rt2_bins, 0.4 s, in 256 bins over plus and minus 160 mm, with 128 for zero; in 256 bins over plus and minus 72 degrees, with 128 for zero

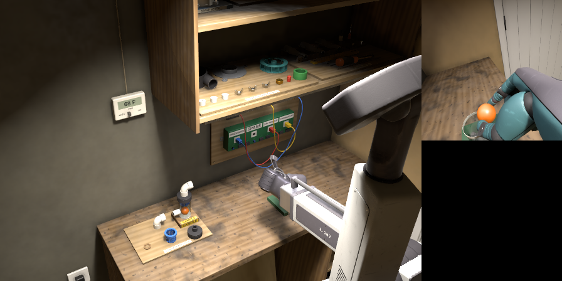R 664 69 150, 74 -14 -66, -19 -98 0, 10, tips 16 24 122, 15 66 123, 7 33 70, -8 29 64, -17 31 57. Base. Camera -612 549 1160, 84 -10 -53, -11 -99 0

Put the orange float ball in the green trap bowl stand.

0 142 128 126 128 128 128 255 128 128 128 128 128 128 128 128 128 128 128 128 128 128 128 128 128 128
